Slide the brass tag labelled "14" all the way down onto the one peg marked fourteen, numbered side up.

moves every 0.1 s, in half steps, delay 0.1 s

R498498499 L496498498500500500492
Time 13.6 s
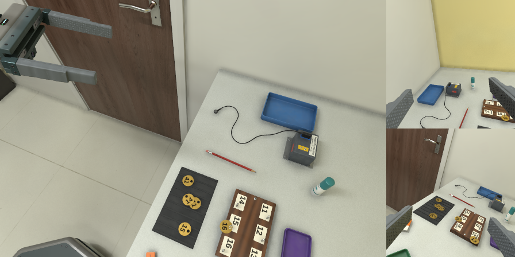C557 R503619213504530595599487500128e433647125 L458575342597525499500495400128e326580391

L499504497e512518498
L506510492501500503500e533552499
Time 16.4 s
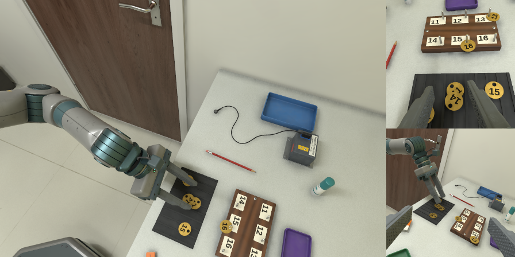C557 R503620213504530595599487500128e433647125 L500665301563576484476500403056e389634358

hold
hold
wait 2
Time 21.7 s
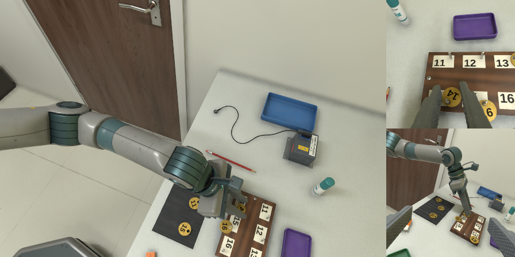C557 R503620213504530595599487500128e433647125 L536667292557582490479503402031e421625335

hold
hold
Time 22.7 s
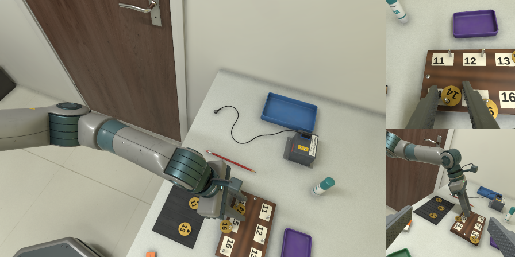C557 R503620213504530595599487500128e433647124 L536668293556582490479503402041e421625335

L481426503
L466406508
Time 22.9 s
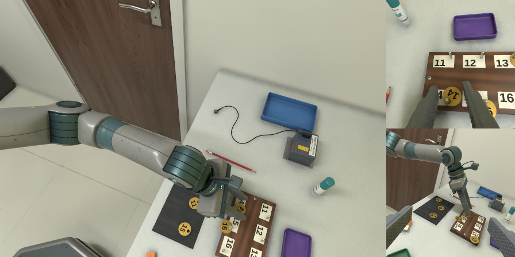C557 R503620213504529595599487500128e433647124 L535665293556582490479503402041e421624335

L452398510500500500529
L442408514
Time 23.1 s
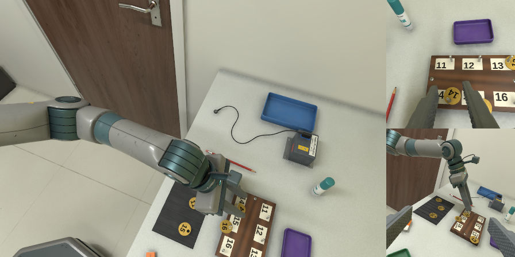C557 R503620213504529595599487500128e433647124 L533658293557582490479503402041e421621338

L441424512
L455450509
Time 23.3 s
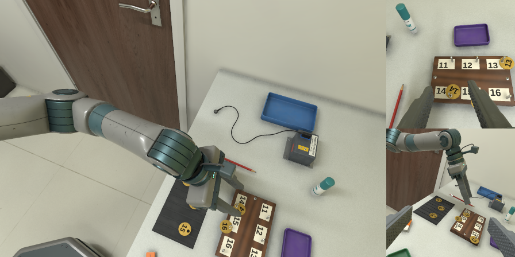C557 R503620213504529595599487500128e433647124 L529650294557582490479503402071e420619342

L474474506
hold
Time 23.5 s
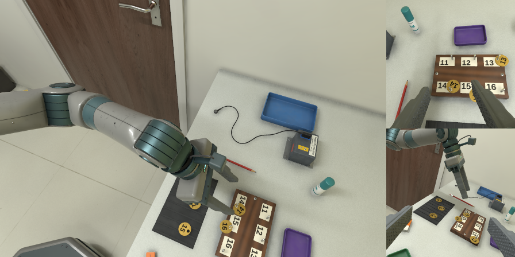C557 R503619213504529595599487500128e433647124 L525645295557582490480503402070e418617345

hold
hold
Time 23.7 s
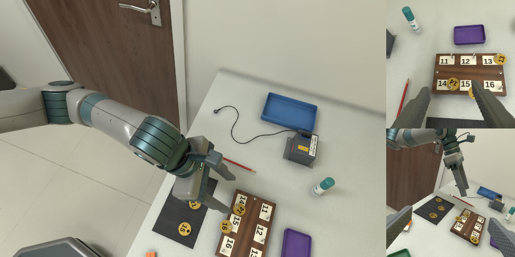C557 R503620213504530595599487500128e433647125 L523644295557582490479503402070e418617346

hold
hold
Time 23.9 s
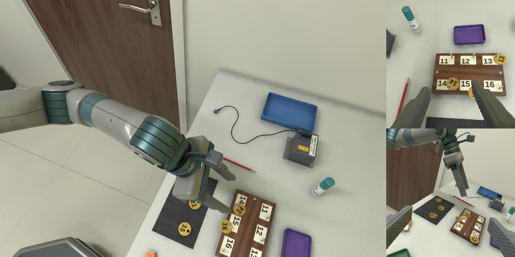C557 R503620213504530595599487500128e433647125 L523644295557582490479503402070e418617346

hold
hold
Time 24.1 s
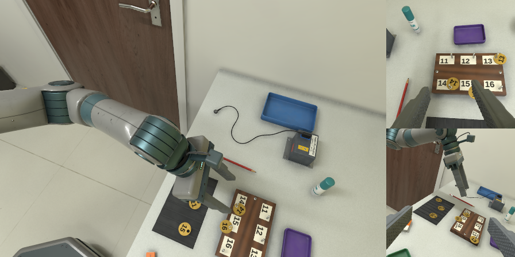C557 R503620213504529595599487500128e433647125 L523644295557582490479503402070e418617346

hold
hold
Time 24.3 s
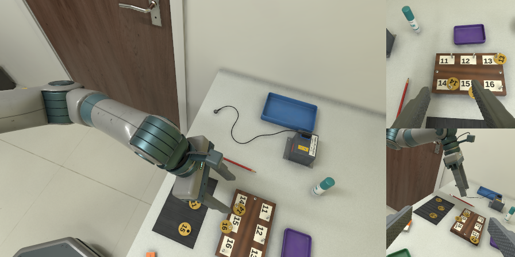C557 R503620213504530595599487500128e433647125 L523644295557582490479503402070e418617346

hold
hold
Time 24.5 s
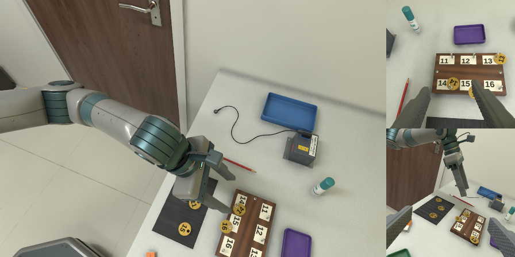C557 R503620213504530595599487500128e433647125 L523644295557582490479503402070e418617346

done
